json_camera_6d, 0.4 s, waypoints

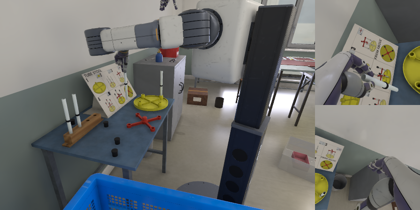R 70 -621 1150, -1 91 41, -78 -26 57, 96, tips 15 -12 123, 21 106 124, 4 106 125, -13 107 122, -28 104 102. L -208 -221 1135, -4 91 42, 38 40 -83, 7, tips 16 -37 124, 24 -59 125, 6 -57 126, -10 -43 56, -22 -42 51. Base. Camera 1273, 1 -91 -41
{"right": {"position": [0.070, -0.621, 1.150], "rotation": [-0.626, 0.313, -0.714, -0.780, -0.260, 0.570], "gripper": 0.096, "thumb": [0.015, -0.012, 0.123], "index": [0.021, 0.106, 0.124], "middle": [0.004, 0.106, 0.125], "ring": [-0.013, 0.107, 0.122], "little": [-0.028, 0.104, 0.102]}, "left": {"position": [-0.208, -0.221, 1.135], "rotation": [0.922, -0.128, 0.365, 0.385, 0.397, -0.833], "gripper": 0.007, "thumb": [0.016, -0.037, 0.124], "index": [0.024, -0.059, 0.125], "middle": [0.006, -0.057, 0.126], "ring": [-0.010, -0.043, 0.056], "little": [-0.022, -0.042, 0.051]}, "base": [0.000, 0.000, 0.000]}

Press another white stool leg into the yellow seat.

{"right": {"position": [0.070, -0.621, 1.150], "rotation": [-0.626, 0.313, -0.714, -0.779, -0.260, 0.570], "gripper": 0.096, "thumb": [0.015, -0.012, 0.123], "index": [0.021, 0.106, 0.124], "middle": [0.004, 0.106, 0.125], "ring": [-0.013, 0.107, 0.122], "little": [-0.028, 0.104, 0.102]}, "left": {"position": [-0.126, -0.262, 1.255], "rotation": [0.948, -0.088, 0.307, 0.315, 0.415, -0.854], "gripper": 0.000, "thumb": [0.017, -0.057, 0.117], "index": [0.022, -0.048, 0.121], "middle": [0.006, -0.047, 0.121], "ring": [-0.010, -0.043, 0.056], "little": [-0.022, -0.042, 0.050]}, "base": [0.000, 0.000, 0.000]}
